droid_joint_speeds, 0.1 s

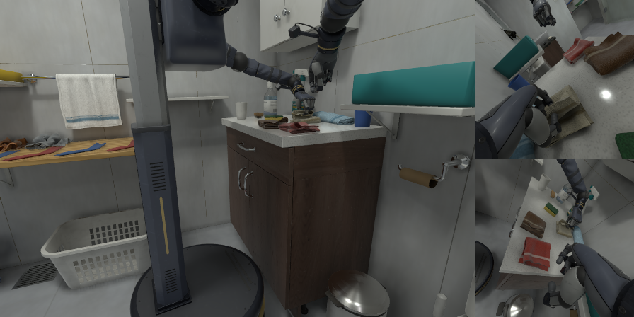R joints 65 74 -79 131 79 -47 -5, 393 -188 998, 0 1 -100, 48 87 1, 24, tips 17 20 106, 17 75 108, 6 44 75, -10 40 66, -21 39 60. L joints 69 24 -89 42 135 -70 -98, 606 122 890, -3 -20 -98, 15 97 -20, 0, tips 17 -39 105, 19 -56 108, 6 -45 63, -10 -43 56, -22 -42 51. Torso joints 771. Base. Camera -162 -812 1000, 38 89 -26, 91 -41 -3

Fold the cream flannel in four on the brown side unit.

[0.00, 0.00, 0.00, 0.01, -0.01, 0.00, 0.01, 0.75, 0.000, 0.000, 0.000, 0.000, 0.000, 0.000, 0.000, 0.000, 0.000, 0.000, 0.000, 0.000, 0.000, 0.000, 0.000, -0.02, 0.14, 0.03, 0.20, -0.02, 0.13, -0.01, 0.89, -0.010, 0.087, 0.010, -0.020, -0.101, 0.015, 0.000, 0.001, 0.023, 0.000, 0.006, 0.032, 0.005, 0.006, 0.031, 0.000, 0.000, 0.000, 0.00]
